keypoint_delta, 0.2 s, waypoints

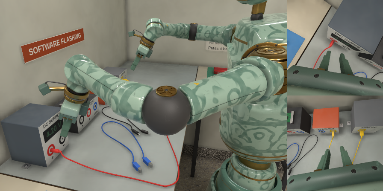R -50 341 1091, -48 88 2, 5 1 100, 30. L -240 391 604, -36 93 7, -4 -9 99, 28. Base. Camera 511, 0 42 91, 100 0 0

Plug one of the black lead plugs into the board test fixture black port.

R500500500 L508493514504504494519506496 B500500500
